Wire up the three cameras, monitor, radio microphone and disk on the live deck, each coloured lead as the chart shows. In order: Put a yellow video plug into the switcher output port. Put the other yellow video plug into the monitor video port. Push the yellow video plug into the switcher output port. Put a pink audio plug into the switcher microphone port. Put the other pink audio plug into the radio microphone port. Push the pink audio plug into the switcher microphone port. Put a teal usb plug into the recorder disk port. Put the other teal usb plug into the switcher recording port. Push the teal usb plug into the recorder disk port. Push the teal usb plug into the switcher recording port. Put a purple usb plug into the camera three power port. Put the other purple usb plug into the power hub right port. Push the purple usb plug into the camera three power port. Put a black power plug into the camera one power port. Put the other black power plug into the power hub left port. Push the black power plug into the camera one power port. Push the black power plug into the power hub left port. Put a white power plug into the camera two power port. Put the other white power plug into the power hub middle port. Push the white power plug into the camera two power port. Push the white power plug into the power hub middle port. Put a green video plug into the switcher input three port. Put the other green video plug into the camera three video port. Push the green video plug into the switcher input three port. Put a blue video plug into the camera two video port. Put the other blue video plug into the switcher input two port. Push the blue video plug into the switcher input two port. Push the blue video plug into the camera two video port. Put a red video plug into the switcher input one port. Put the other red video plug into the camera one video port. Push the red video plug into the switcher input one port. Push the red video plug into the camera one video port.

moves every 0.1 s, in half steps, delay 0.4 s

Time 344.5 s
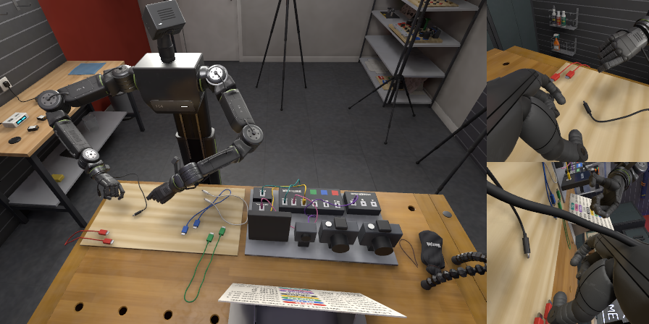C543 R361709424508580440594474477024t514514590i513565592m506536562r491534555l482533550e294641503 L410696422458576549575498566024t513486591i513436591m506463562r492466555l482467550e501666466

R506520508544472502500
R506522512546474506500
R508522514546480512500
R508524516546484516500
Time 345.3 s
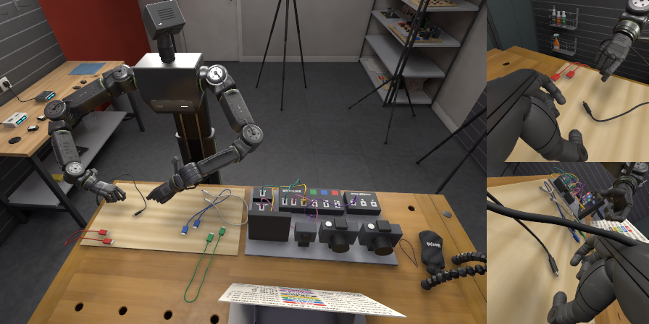C543 R362716427526595481595472490024t514514590i513565592m506536562r491534555l482533550e300649496 L410696422458576549575498566024t513486591i513436591m506463562r492466555l482467550e501666466

R510518522528510520500
R510516522524512520500e516482474
R508514520520514518500
R508512518518512514500
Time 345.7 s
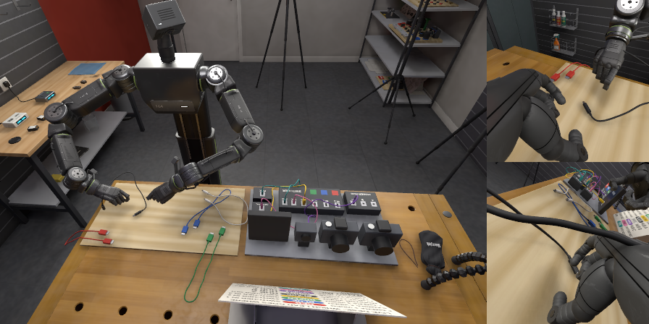C543 R363720431517599504598484489024t514514590i513565592m506536562r491534555l482533550e304647489 L410696422458576549575498566024t513486591i513436591m506463562r492466555l482467550e501666466

R506508514512508510500
hold
R502498504502502502500
hold
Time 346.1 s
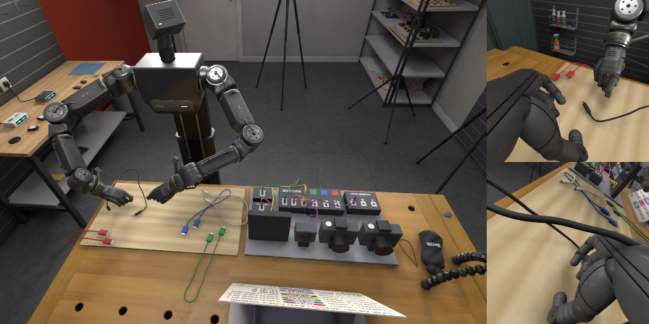C543 R364723435506598518598498481024t514514590i513565592m506536562r491534555l482533550e307644485 L410696422458576549575498566024t513486591i513436591m506463562r492466555l482467550e501666466

hold
hold
hold
hold
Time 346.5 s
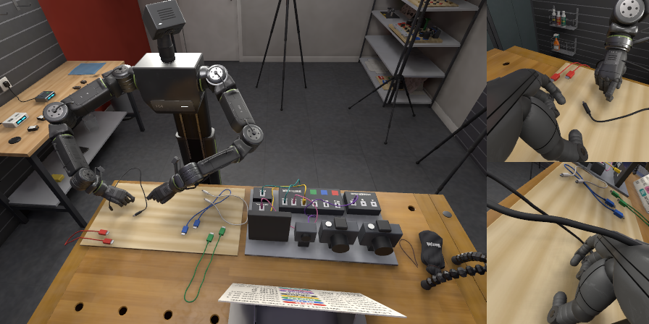C543 R364724436503597522598502478024t514514590i513565592m506536562r491534555l482533550e307644484 L410696422458576549575498566024t513486591i513436591m506463562r492466555l482467550e501666466

hold
hold
R496498510502498508500
R490496518504496518500
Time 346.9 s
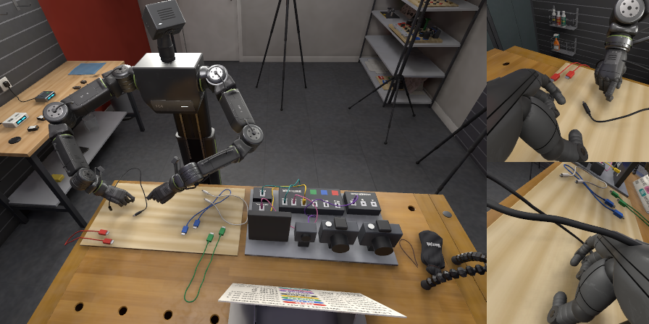C543 R364724436503597522598502478024t514514590i513565592m506536562r491534555l482533550e307644484 L410696422458576549575498566024t513486591i513436591m506463562r492466555l482467550e501666466

R484494528508492530500
R480494534510490540500
R478492532512490546500e518452472
R478490528512490548500e528452462
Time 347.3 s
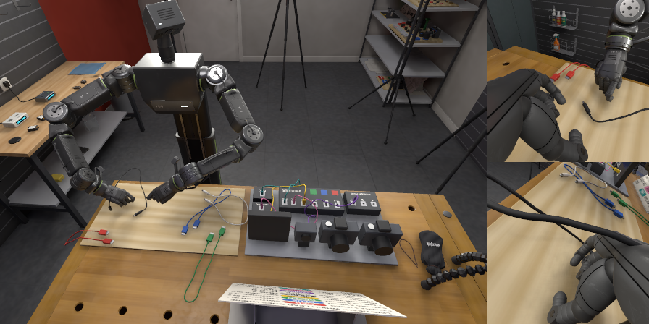C543 R364724436503597522598502478024t514514590i513565592m506536562r491534555l482533550e307644484 L410696422458576549575498566024t513486591i513436591m506463562r492466555l482467550e501666466

R478488524512488548500 Le500494494
R476488518512488548500e534470464
R476488514512488550500e536482466
R478488510512488550500
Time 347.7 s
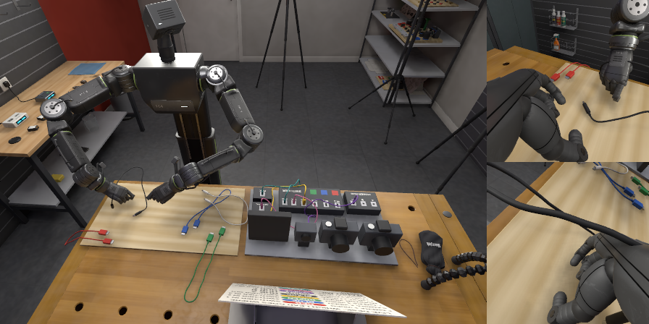C543 R360723441481594527596524484024t514514590i513565592m506536562r491534555l482533550e309636481 L410696422458576549575498566024t513486591i513436591m506463562r492466555l482467550e501666466

R478488506512488550500
R478488502512488550500
R480488500512488548500
R482488500512488546500
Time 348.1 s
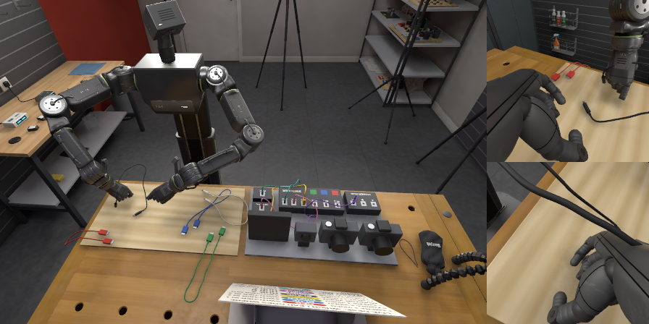C543 R355721444456584530587549492024t514514590i513565592m506536562r491534555l482533550e314632476 L410696421458576549575498566024t513486591i513436591m506463562r492466555l482467550e501665466

R484490500510490540500e556490462
R486490500508492534500e552486470
hold
R496496502
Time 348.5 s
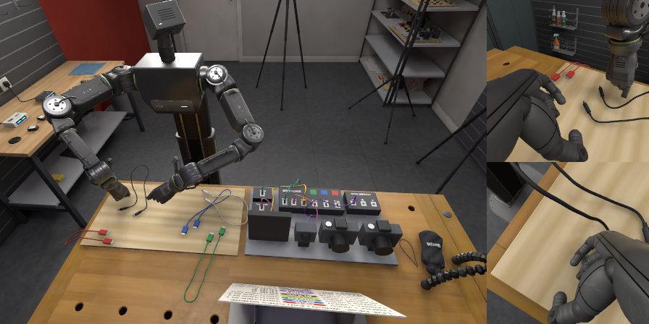C543 R351719444436570532573568499024t514514590i513565592m506536562r491534555l482533550e320630471 L410696422458576549575498566024t513486591i513436591m506463562r492466555l482467550e501665466

hold
hold
hold
hold
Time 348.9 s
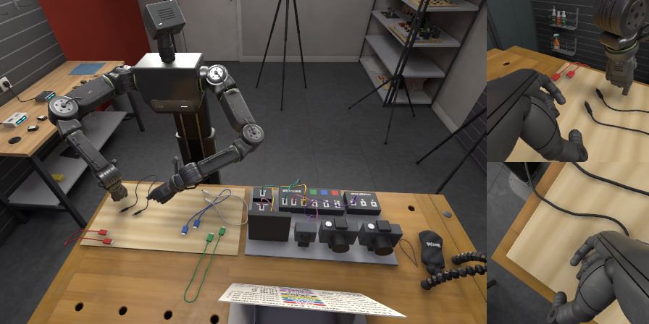C543 R349718444422555531559581506024t514514590i513565592m506536562r491534555l482533550e327628466 L410696422458576549575498566024t513486591i513436591m506463562r492466555l482467550e501665466

hold
R498498502
hold
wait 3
R500480504494504482500 L498494494498494498500
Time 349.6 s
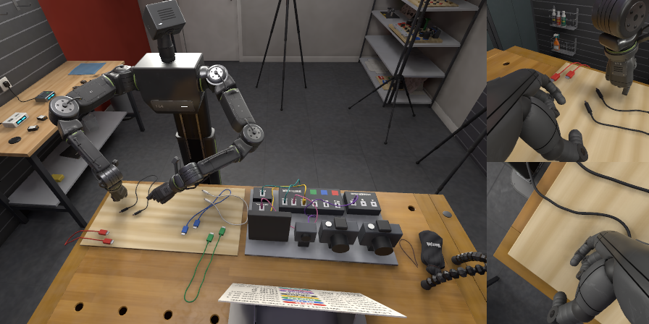C543 R348717444421553531558582506024t514514590i513565592m506536562r491534555l482533550e328628466 L410696422458576549575498566024t513486591i513436591m506463562r492466555l482467550e501665466

R502458506488510462500 L494488486494490496500
R508434502482524440500 L490482478490482496500
R514420496479540428500 L486476472488478494500
R526418478479560430500e411486577 L484472464484472494500
R538424464483578434500e431494567 L484470458484468494500
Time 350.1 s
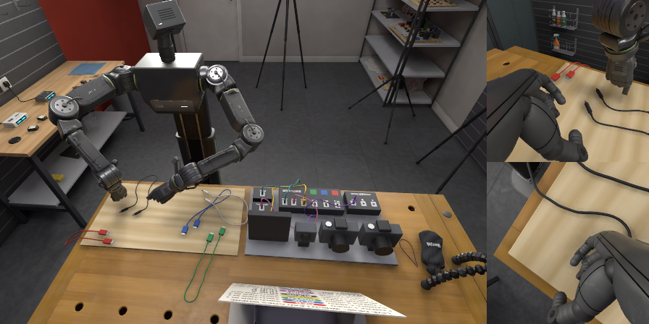C543 R348716444424556531561579505024t514514590i513565592m506536562r491534555l482533550e324626468 L410696421457576549574498567024t513486591i513436591m506463562r492466555l482467550e501665466

R544430450488590440500 L484468452482464494500
R544436442492596442500 L484466446480462494500
R536438436496596444500 L482464446478460492500
R529440434500596442500 L480460446478460492500
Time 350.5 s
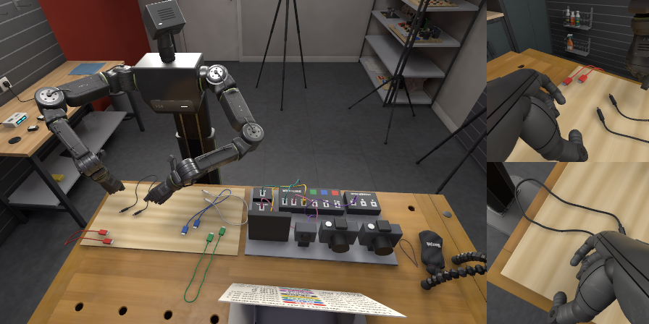C543 R352706443456582536583552482024t514514591i513565592m506536562r491534555l482533550e309623481 L408692416455581538565501576024t513486591i513436591m506463562r492466555l482467550e501662464

R519442432502596442500e472516538 L480462448480460492500
R511444430504596440500e474514538 L480464450480462492500
R503446430506594438500 L482468454482466494500
R495448430506590438500 L484472460482470494500
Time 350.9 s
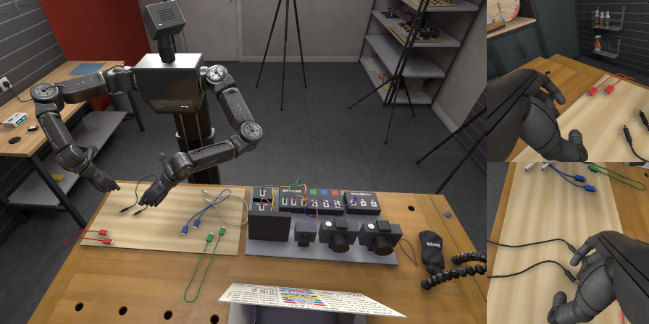C543 R360697435498590543578529444024t514514591i513565592m506536562r491534555l482533550e304624486 L406688408452585523551506586024t513486591i513436591m506463562r492466555l482467550e499660462

R490454438506580444500 L488476466486474496500
R490462450506566454500 L490480474488478496500
R492474468504544468500 L494486484
hold
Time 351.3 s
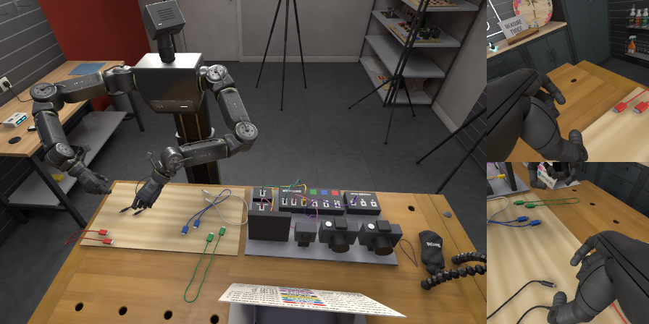C543 R364687422551580531541509409024t514514591i513565592m506536562r491534555l482533550e298628493 L402682398454589502531514594024t513486591i513436591m506463562r492466555l482467550e493658458

L502496498498496500500
hold
hold
hold
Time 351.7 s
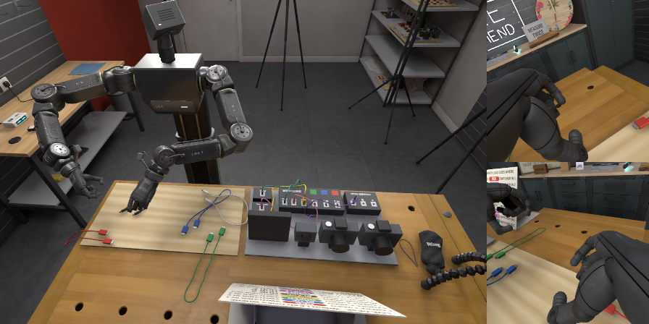C543 R363681414575565513512506401024t514514591i513565592m506536562r491534555l482533550e297629496 L401680393456589493522519596024t513486591i513436591m506463562r492466555l482467550e490658457

hold
hold
R506498502
hold
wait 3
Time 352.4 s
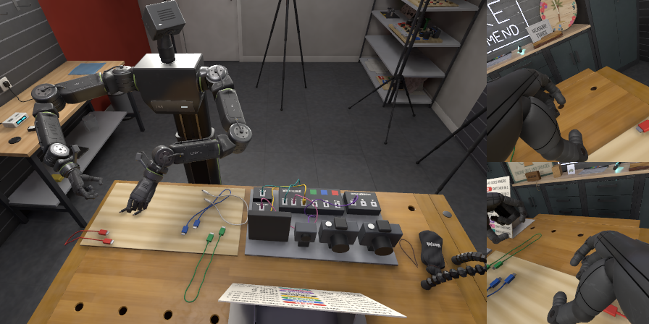C543 R363680413578562510508506401024t514514591i513565592m506536562r491534555l482533550e296630497 L400679393456589491520519596024t513486591i513436591m506463562r492466555l482467550e489658457

hold
B497495502
B493485505
B487474509
B482463513
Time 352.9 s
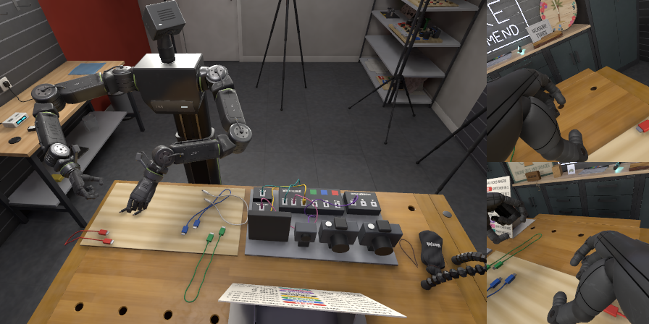C543 R363680413578562510508506401024t514514591i513565592m506536562r491534555l482533550e296630496 L401679393456589491520519596024t513486591i513436591m506463562r492466555l482467550e489658457

B477454516
B474447518
B471442520
B470439521
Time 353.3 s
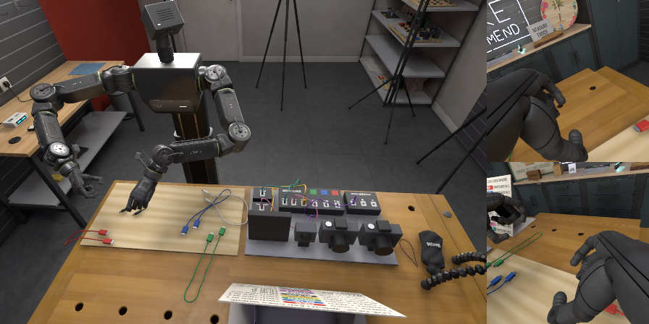C543 R362681415577563511509506401024t514514591i513565592m506536562r491534555l482533550e292630498 L399680395456589491519519596024t513486591i513436591m506463562r492466555l482467550e486658461

B470438522
B471439521
B472442520
B474447518
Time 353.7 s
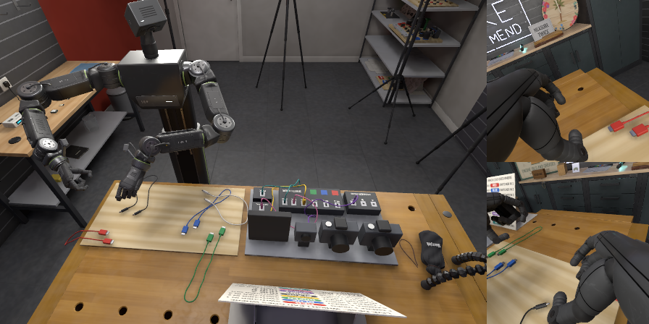C543 R347680425577562515514506401024t514514591i513565592m506536562r491534555l482533550e275630504 L385679407457589488514519597024t513486591i513436591m506463562r492466555l482467550e470658476

B477455516
L508500502500500500500 B482464513
L508500500 B487474509
L508500500 B493485505
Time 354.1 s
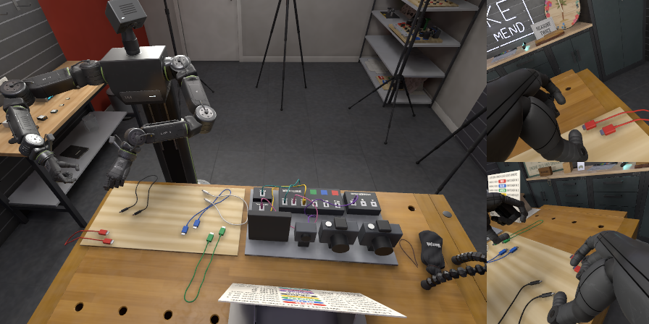C543 R330680434576562520520506402024t514514591i513565592m506536562r491534555l482533550e254630509 L370679419458589486508519598024t513486591i513436591m506463562r492466555l482467550e450658494

hold
hold
hold
hold
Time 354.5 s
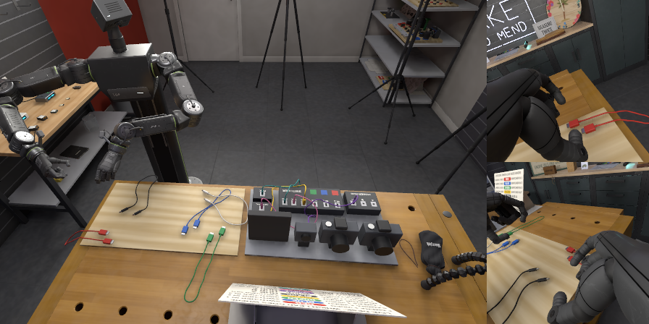C543 R320680440575562522524506403024t514514591i513565592m506536562r491534555l482533550e241630511 L359679426459590484504519598024t513486591i513436591m506463562r492466555l482467550e437658504

hold
hold
hold
hold
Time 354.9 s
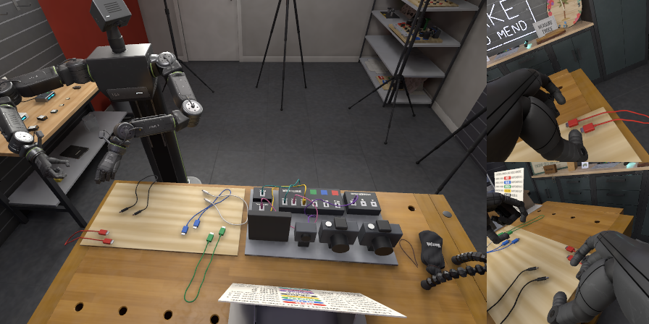C543 R320681440575563523524506403024t514514591i513565592m506536562r491534555l482533550e240630511 L360680426458590484504519598024t513486591i513436591m506463562r492466555l482467550e436658505

hold
hold
hold
hold
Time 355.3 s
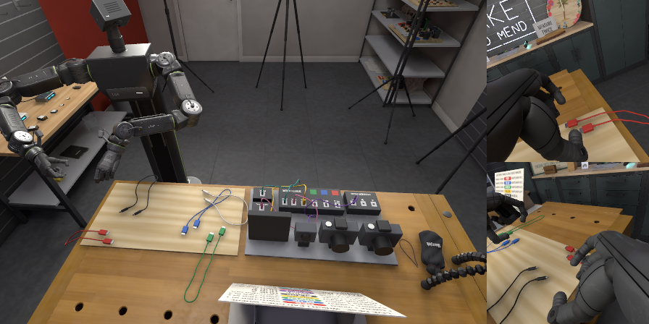C543 R319680441575562523524506403024t514514591i513565592m506536562r491534555l482533550e239630512 L359679427459590484504519598024t513486591i513436591m506463562r492466555l482467550e436658505

L518512500510490492500
L536528498522478484500
L546554494538462474500
L546580496548452468500e448478470
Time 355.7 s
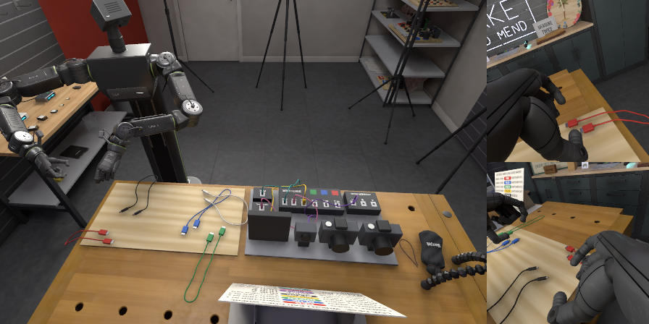C543 R319680440575562523524506403024t514514591i513565592m506536562r491534555l482533550e239630512 L359679426458590484504519598024t513486591i513436591m506463562r492466555l482467550e436658505

L528606500548444466500e430470461
L510624506542440468500e416468461
L492634516522438476500e416478467
L480632524504440482500e418492477
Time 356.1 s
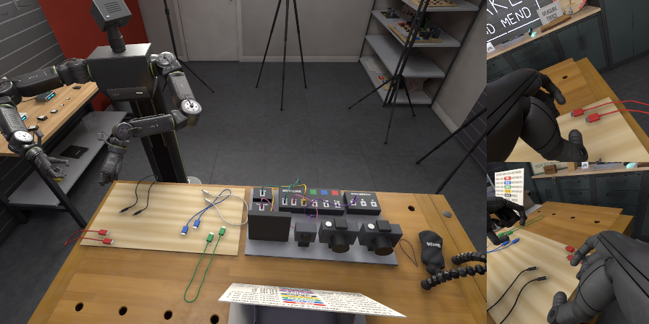C543 R319680440575562523524506403024t514514591i513565592m506536562r491534555l482533550e239630512 L363683426465593489496510599024t513486591i513436591m506463562r492466555l482467550e435657504

L476616530486450490500e436508490
L476594530476460496500e450524500
L484560524
L490532516488486500500
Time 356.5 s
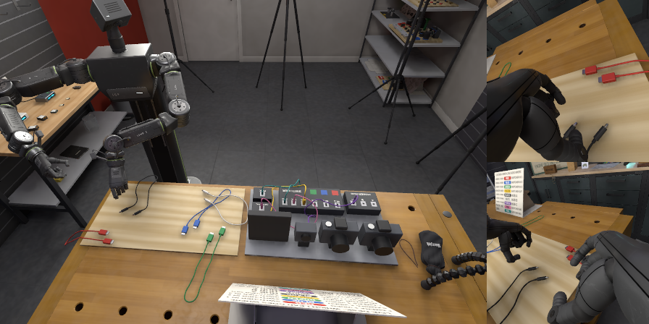C543 R319681440575562523524506403024t514514591i513565592m506536562r491534555l482533550e239630512 L366702427481598505466489593024t513486591i513436591m506463562r492466555l482467550e424653498

hold
L500502504498498500500
hold
hold
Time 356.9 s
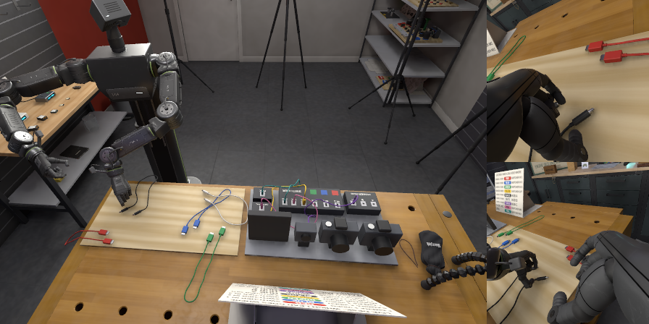C543 R319680440575562523524506403024t514514591i513565592m506536562r491534555l482533550e239630512 L362718430486599492444498583024t513486591i513436591m506463562r492466555l482467550e415655497

L504508490t501495500i501505500
L506520480
L506536472i500505500
L506544470i500505500
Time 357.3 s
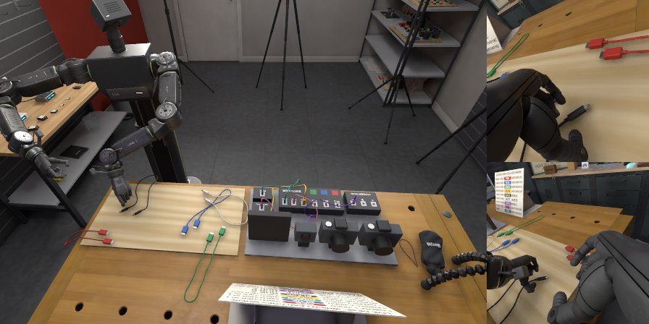C543 R319680440575562523524506403024t514514591i513565592m506536562r491534555l482533550e239630512 L362720431486599490442500581024t513486591i513436591m506463562r492466555l482467550e415656497

L504546480i500505500
L504540490t500498500i501505500
L504526498t500497500i500505500
Lt500496500i500505501
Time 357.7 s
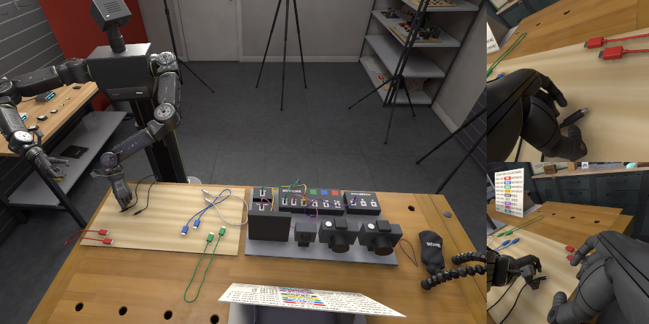C543 R319680440575562523524506403024t514514591i513565592m506536562r491534555l482533550e239630512 L362725427486599490442500581017t514481591i514442591m506463562r492466555l482467550e411658498

Lt500496499i500505500
L502502502t500496500i500505500
Lt500496500i501505500
Li500505500
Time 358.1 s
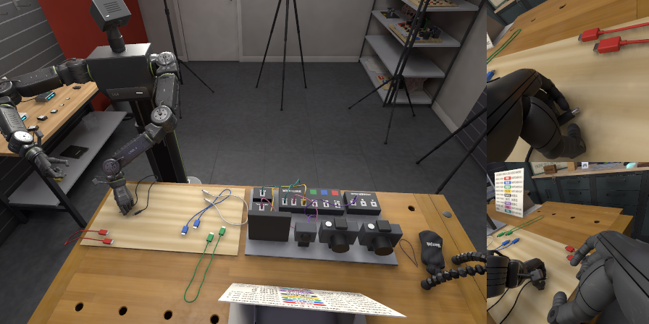C543 R319680440575562523524506403024t514514591i513565592m506536562r491534555l482533550e239630512 L362730425486599490442500582011t514479590i515447592m506463562r492466555l482467550e408661498

Lt500497500i500505500
Lt500499500i500501499
Lt501497499i501503498m500500498r500500498l500500498
Lt501494497i501505496m500500497
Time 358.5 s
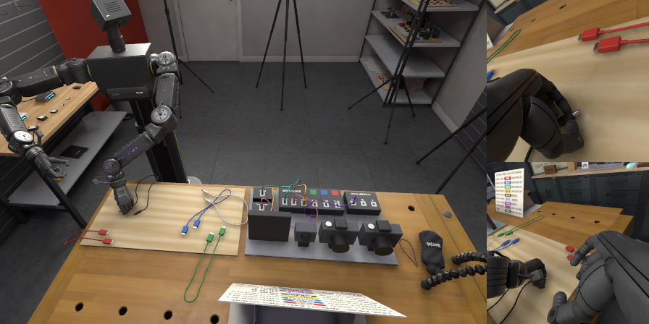C543 R319680441575562523524506403024t514514591i513565592m506536562r491534555l482533550e239630512 L363730425486598490442500582004t514474590i516453592m506463562r492466555l482467550e408661498

Lr500500497l501500498
Lt500494498i501507497m500500497l501500498
Lr500500498
Lm500500497r500500498l500500498
R502498504496492504500 L502496502t501491496i502509495r500500498l500500498
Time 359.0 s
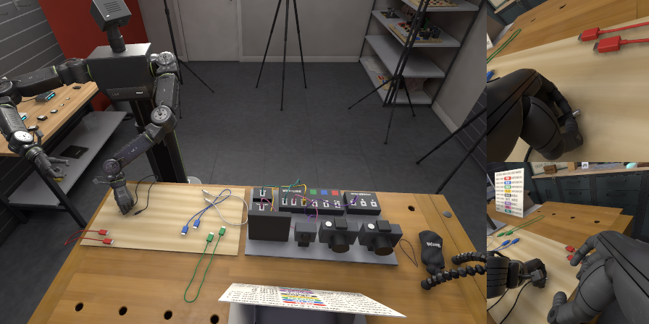C543 R319680440575562523524506403024t514514590i513565592m506536562r491534555l482533550e239630512 L363730425486598490442500582002t515473589i516454591m506463560r492466554l482467549e408661498

R500496504488478514500 L502490502t501489496i502510494m500500497r500500498
R500494506476460526500 L502480502t501488495i502511494r500500498l500500498
R502494510466444538500 L502472504m500500498r500499498
R504492512456434546500 L502466504500500502500t501492497i501508496m500500498l500499498
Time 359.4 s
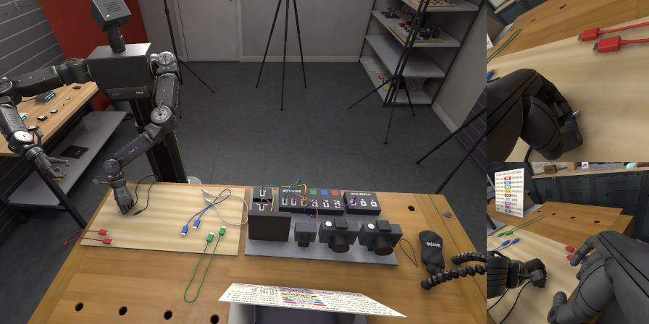C543 R319680441574563523525506403024t514514591i513565592m506536562r491534555l482533550e239630512 L363730425486599490442500582002t515473589i516455591m506463557r492467551l482467546e408661498

R506492514452428552500 L504462504t501496498i500506497r499499499e514480492
R506492512448426554500e528472470 L506458504500500504500m500499498r499499499e520476492
R506494512446424554500e528468472 L510454506498500510500t502495498l500499499
R506496512444424554500 L514452508498500514500r500499499
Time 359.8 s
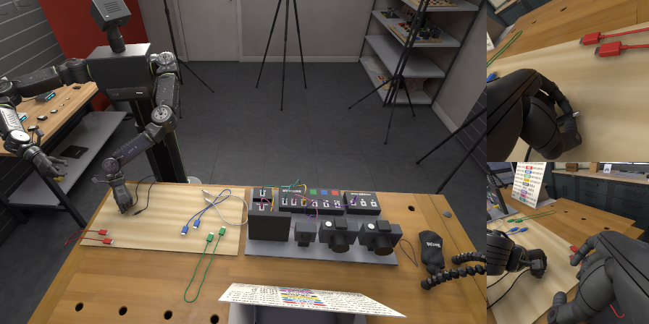C543 R318680441560575528544499410024t514514591i513565592m506536562r491534555l482533550e241630510 L362727425486598490442500582001t514472590i516455592m506463554r492466549l482467544e409660498

R506496512444424554500 L518448508498500520500
R508496508442426554500 L520446508498500520500t501493498r500499499
R508496500442426554500 L520446510498500522500
R508498492440428552500e526474480 L522448510498500524500t500494498
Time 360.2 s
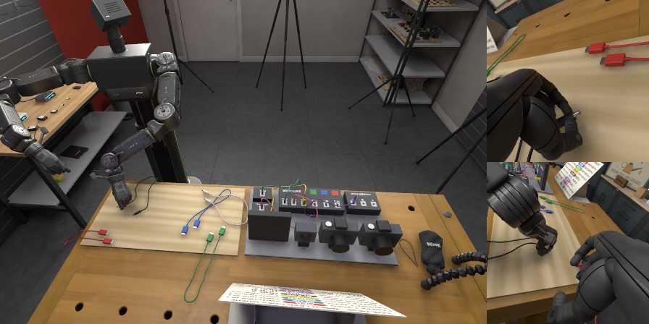C543 R318680443525595521577493437024t514514591i513565592m506536562r491534555l482533550e244626506 L363721425483598489442499581003t514473590i516455592m506462552r491465548l482465543e412657497

R510500486440426552500e528472480 L524450512498500528500
R510502482440428550500 L528454512496498532500t501493497i502507496
R512502480440428552500 L530456512496498534500t501495498i501506497
R512502478438428552500 L532458514496498536500t501493497i501507496e568492527
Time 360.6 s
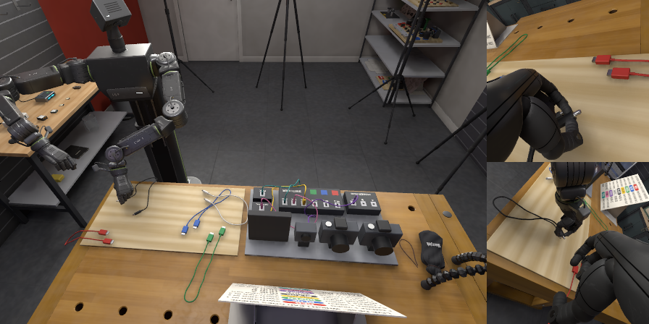C543 R318680442491599488597506478024t514514591i513565592m506536562r491534555l482533550e248621503 L366712427471595488442493581003t515473590i516455592m506462552r492464547l482465543e424654498

R514504476438428552500 L530458514496500536500t501494498e564494528
R520506478436430552500 L530458514496500536500i501506496
R530508480434434551500 L530458514498500536500
R542508480430436551500 L530458514496500536500
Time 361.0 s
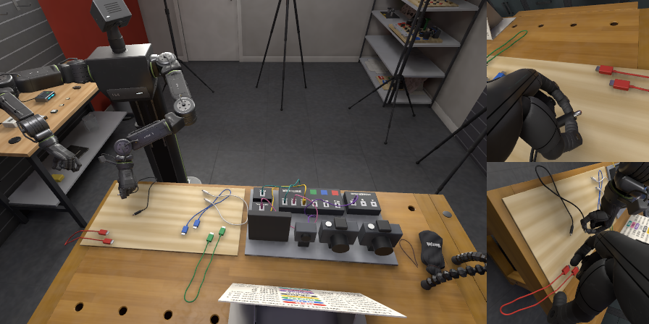C543 R319681437478584450594531511024t514514591i513565592m506536562r491534555l482533550e252617501 L369704428455588485443485581003t514473590i516455592m506462552r492464547l482465543e435653502

R554510482428438549500 L528458514496500536500t501493497i501507496
R564510482426440549500 L528458514496500536500i501506496
R568512485426442551500 L528458514496498536500
R570512487424442551500 L528458512496498536500
